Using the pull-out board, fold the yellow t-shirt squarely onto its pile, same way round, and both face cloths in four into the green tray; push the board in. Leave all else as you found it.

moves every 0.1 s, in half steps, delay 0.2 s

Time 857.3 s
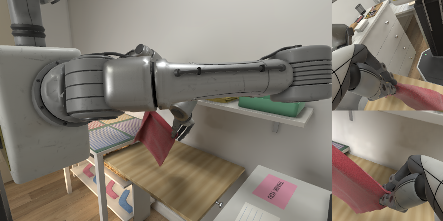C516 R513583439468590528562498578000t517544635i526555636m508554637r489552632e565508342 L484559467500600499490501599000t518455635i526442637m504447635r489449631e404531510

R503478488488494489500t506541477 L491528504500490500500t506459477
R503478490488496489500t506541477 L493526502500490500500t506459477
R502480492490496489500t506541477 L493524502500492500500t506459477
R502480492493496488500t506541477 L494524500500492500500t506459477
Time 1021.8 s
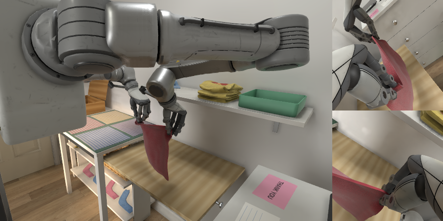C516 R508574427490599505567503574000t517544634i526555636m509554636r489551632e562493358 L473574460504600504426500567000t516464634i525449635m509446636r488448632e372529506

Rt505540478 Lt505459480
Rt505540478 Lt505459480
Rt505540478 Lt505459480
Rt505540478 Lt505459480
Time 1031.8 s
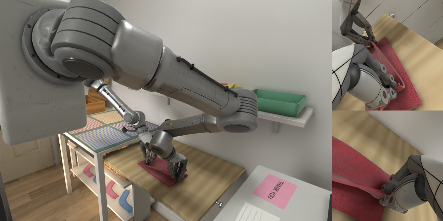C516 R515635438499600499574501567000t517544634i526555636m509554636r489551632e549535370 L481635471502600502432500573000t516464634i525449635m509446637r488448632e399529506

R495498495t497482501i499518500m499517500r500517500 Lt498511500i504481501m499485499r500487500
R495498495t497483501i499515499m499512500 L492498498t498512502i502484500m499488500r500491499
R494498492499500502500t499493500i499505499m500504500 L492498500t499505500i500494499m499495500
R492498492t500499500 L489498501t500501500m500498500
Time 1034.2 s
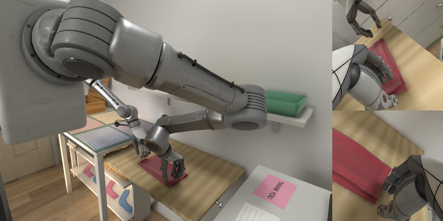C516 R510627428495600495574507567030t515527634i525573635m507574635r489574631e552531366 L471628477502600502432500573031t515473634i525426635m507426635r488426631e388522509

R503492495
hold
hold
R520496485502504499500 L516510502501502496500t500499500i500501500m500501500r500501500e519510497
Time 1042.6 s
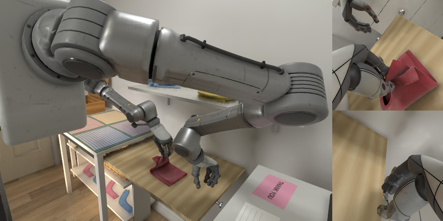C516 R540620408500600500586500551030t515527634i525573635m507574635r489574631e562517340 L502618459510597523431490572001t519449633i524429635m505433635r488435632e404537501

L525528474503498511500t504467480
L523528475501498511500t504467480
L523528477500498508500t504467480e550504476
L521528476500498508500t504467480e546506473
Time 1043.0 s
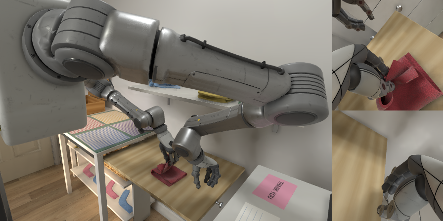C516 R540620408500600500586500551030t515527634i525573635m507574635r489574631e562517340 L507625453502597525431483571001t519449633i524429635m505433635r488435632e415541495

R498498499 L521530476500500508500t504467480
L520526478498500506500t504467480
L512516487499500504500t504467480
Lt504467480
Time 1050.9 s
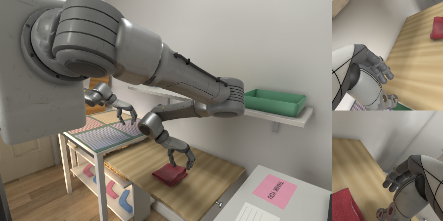C516 R520615433515599505598486483043t514521634i525580635m507580635r489581632e543530385 L449596508512598513401514491031t515473634i525426636m506426636r488425632e334524494

R470514538500530500500e446514550
R470514538501530498500e442528541
R470514538501530498500e439532538
R470514538501530498500
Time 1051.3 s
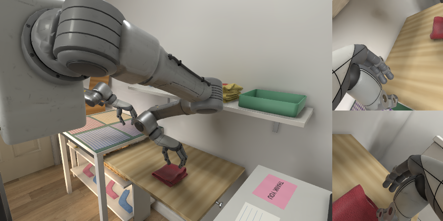C516 R514618442517599501591485462043t514521634i525580635m507580635r489581632e532531397 L449596509512598513401514491031t515473634i525426636m506426636r488425632e334524494

R470514538500530500500
R471516534500528500500
R475516533501526498500
R479520526501520498500
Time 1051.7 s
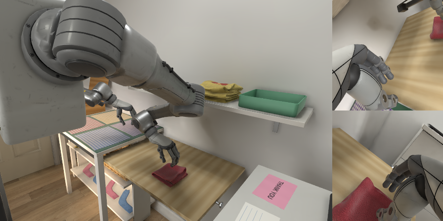C516 R508622450518598496580483443043t514521634i525580635m507580635r489581632e519537405 L449596508512598513401514491031t515473634i525426636m506426636r488425632e334524494

R482522520501516498500
R489526512500510500500
R492526506500508500500
R495526503
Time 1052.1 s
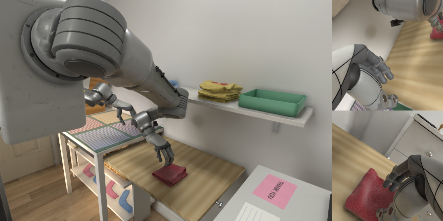C516 R503626456518598492570482431043t514521634i525580635m507580635r489581632e507541410 L449596508512598513401514491031t515473634i525426636m506426636r488425632e334524494

R497526503502502499500
R500524500
R499522498
R499512496500500500500
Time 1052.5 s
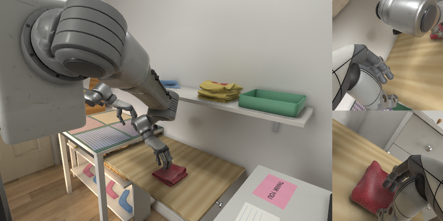C516 R502632458518598491567481428043t514521634i525580635m507580635r489581632e499544412 L449596508512598513401514491031t515473634i525426636m506426636r488425632e334524494

hold
hold
R501504496
R501508496
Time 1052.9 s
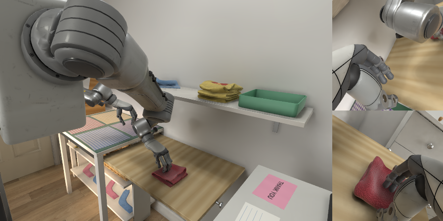C516 R502635458518598491567481428043t514521634i525580635m507580635r489581632e496545412 L449596508513598513401514491031t515473634i525426636m506426636r488425632e334524494

R501508496
R501506496t500502500i500499500m500498500r500498500
R502506494500500500500t500504500m500499500r500495500
R503504495499500498500t501511498i500495499m500497499r500494500
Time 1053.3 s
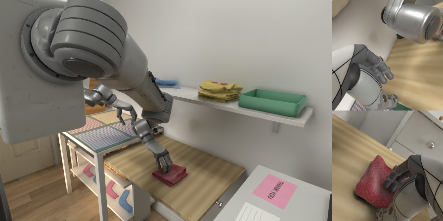C516 R502637458518598491567481428043t514521634i525580635m507580635r489581632e494545412 L449596508513598513401514491031t515473634i525426636m506426636r488425632e334524494

R503502495497500497500t501518496i499491498m499495499
R503502495497500497500t502520495i499489498m499494499r500496500
R504502493499500498500t501514496m500494499
R502502492499500498500t500509498i500492499m500494500r500496500
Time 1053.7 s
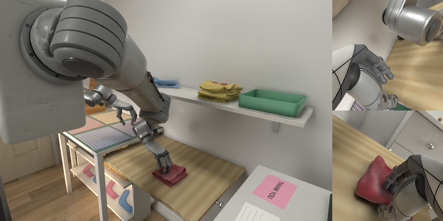C516 R502637457520597489567479429029t516532632i524575634m507577634r489576632e492546413 L449596508513598513401514491031t515473634i525426636m506426636r488425632e334524495

R502500492499502498500t499507498i500492498m500494499r500496500
R502500494497502497500t499507498i500492498m500495499r500496500
R503502495497500497500t499508498i499492498m500495499r500496500
R504502493499500496500t499507498m500495499
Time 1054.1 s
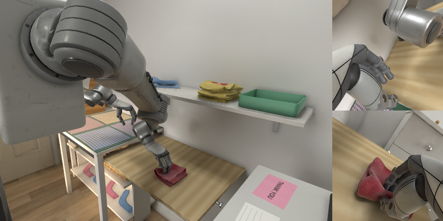C516 R503637456522597487566476429012t518542630i524569634m506572634r489572632e490546413 L449596508513598513401514491031t515473634i525426636m506426636r488425632e334524495

R504502493499500496500t499508498i499492498r500497500
R504502493499500498500t500508497m500495499r500497500
R502502492t500508497i499492498
Rt500509497
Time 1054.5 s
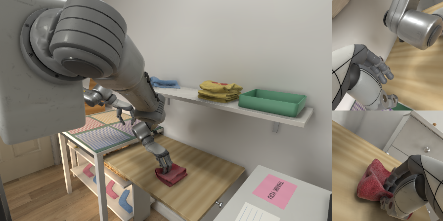C516 R504637456524596485565472429009t518543630i524568634m507569634r489568632e487546414 L449596508513598513401514491031t515473634i525426636m506426636r488425632e334524495

R502502494500500500500t500509497i499491498m500495499r500498499
Rt500509497
Rt500510497r500498500
Rt500510497i499491497m499495499r500497500
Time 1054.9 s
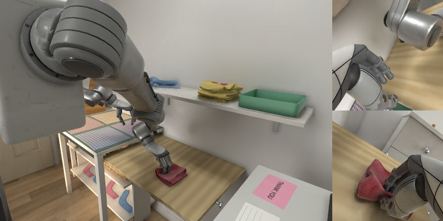C516 R504637455525596484565471430009t518543631i524567634m507568634r489567632e487546414 L449596508513598513401514491031t515473634i525426636m506426636r488425632e334524495

Rt500511497
Rt500511496i499490497
Rt500511496m500494498r500497499
Rt500511496
Rt500511496
Rt500512496
R502502494t500512496
R503496495t500512496
R504488493t500512496i499489497r500497500
R506480491t500512496
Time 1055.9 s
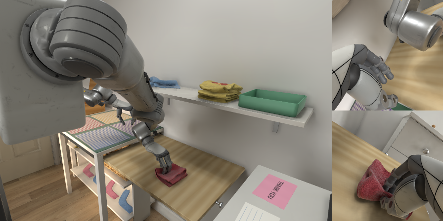C516 R504637455525595484565471430008t518543631i524567635m506568635r489566632e487546414 L449596508513598513401514491031t515473634i525426636m506426636r488425632e334524495

R507472489t500512495m500494498
R507466487503500503500t501513495i499489496m500493498r500497499
R510460484t501513495
R515452481505500503500t501513495
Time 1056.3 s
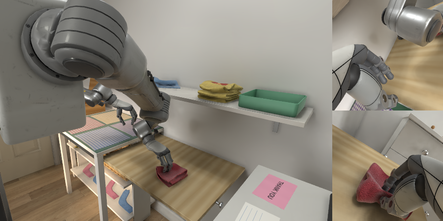C516 R505634455525596484565471430007t518543632i524566635m506567635r489564632e494545413 L449596508513598513401514491031t515473634i525426636m506426636r488425632e334524495

R516448479507500506500t501513495e574466486
R519442474509500506500t501513495e578452487
R522438471509498506500t501514495e577434489
R523436469511498507500t501514495r500498499e573426490
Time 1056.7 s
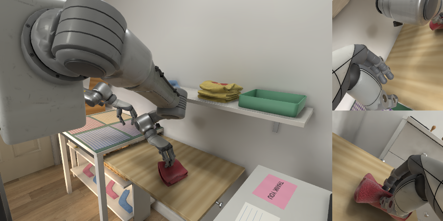C516 R508625452522597489566476429007t518543632i524566635m507567635r489563632e509540409 L449596508513598513401514491031t515473634i525426636m506426636r488425632e334524494

R523436467511496507500t501514495i499489496e567418490
R525440467511496507500t501514495m500493498r500498500e558414490
R525442467509498504500t501514495r500498500e548412492
R525446467509498504500t501514494e542418488
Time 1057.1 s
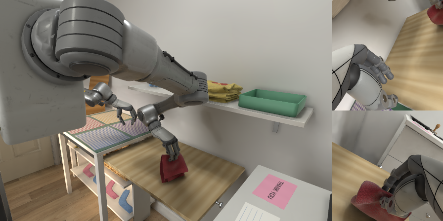C516 R512612446518598497569485429007t517543632i524565635m507566635r489563631e526525406 L449596508513598513401514491031t515473634i525426636m506426636r488425632e334524494

R523452469507498504500t501515494r500498499
R514470479503498503500t501515494
Rt501515494
R501498498t501515494
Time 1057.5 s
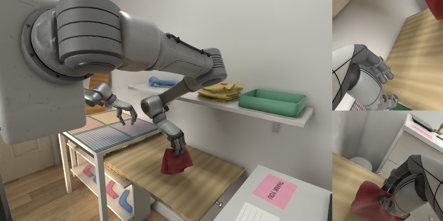C516 R517602440516599505571492430007t517542632i525565635m507566635r489562632e536509403 L449596508513598513401514491031t515473634i525426636m506426636r488425632e334524494

Rt501515494
Rt501515494
Rt501515494
Rt501515494
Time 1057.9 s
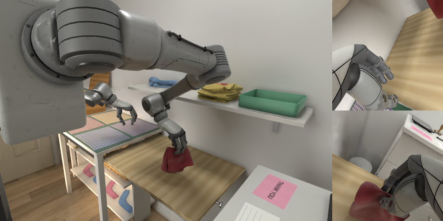C516 R517600439515599505571493430007t517542632i525565635m507566635r489562632e537507402 L449596509513598513401514491031t515473634i525426636m506426636r488425632e334524494

Rt501515494
Rt501515494
Rt501515494
Rt501515494
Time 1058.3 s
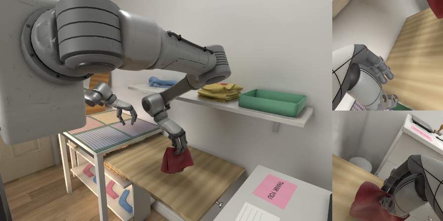C516 R517600439515599505571493430007t517542632i525565635m507566635r489562632e537507402 L449596508513598513401514491031t515473634i525426636m506426636r488425632e334524494

Rt501515494
Rt501515494
Rt501515494
Rt501515494
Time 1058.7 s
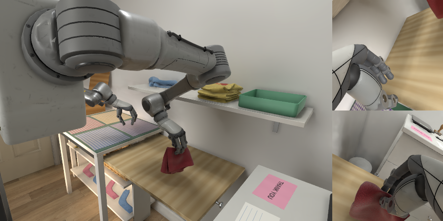C516 R517600439515599505571493430007t517542632i525565635m507566635r489562632e537507402 L449596508513598513401514491031t515473634i525426636m506426636r488425632e334524494

Rt501515494
R501490498t501515494e499492502 L501490498e505490503
R501474498t501515494e499476502 L499474496e505474503
R501458498t501515494e500462500 L499458496e503460503
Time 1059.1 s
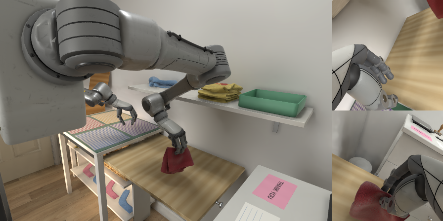C516 R517600439515599505571493430007t517542632i525565635m507566635r489562632e537507402 L449596508513598513401514491031t515473634i525426636m506426636r488425632e334524494

R499448496t501515494e500452500 L499446496e503452503
R499446496t501515494e500450500 L501444498e503450503
R501448496t501515494e500452500 L501448498e505452503
R501452498t501515494e500456500 L501452498e505454503
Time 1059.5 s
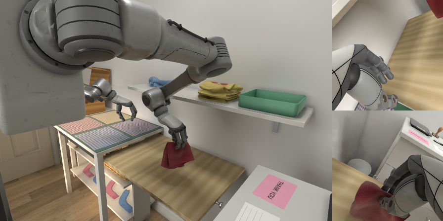C516 R517593439515599505571493430007t517542632i525565635m507566635r489562632e537500402 L449589508512598513401514491031t515473634i525426636m506426636r488425632e334516495

R501456498t501515494e498458501 L501454496e503458503
R499458498t501515494e498460501 L501456496e504460501
R499456496t501515494e498458501 L499456496e504458501
R499460496t501515494e498460501 L499460498e504460501
